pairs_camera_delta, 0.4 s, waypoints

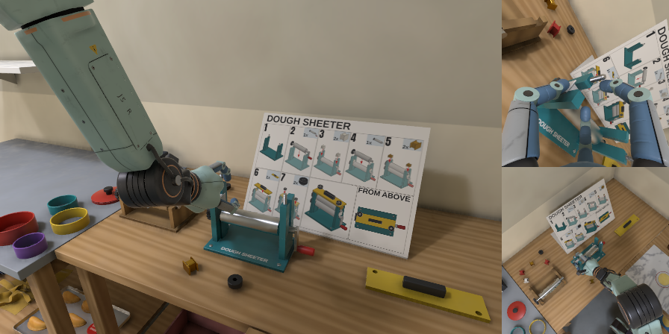R -64 58 675, 34 13 93, 90 -34 -28, 52, tips 0 -36 147, 28 16 146, -28 17 147. Base. Camera 448, -2 -92 -39

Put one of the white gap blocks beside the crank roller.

position x=+1 y=+10 z=+4 rotation rx=-0.1 ry=+0.1 rz=-0.1 grip=+13 thumb thumb_x=+0 thumb_y=-7 thumb_z=-1 index index_x=+6 index_y=+4 index_z=+0 middle middle_x=-6 middle_y=+3 middle_z=+0 | base forward=+0 left=+0 turn_left=+0.0
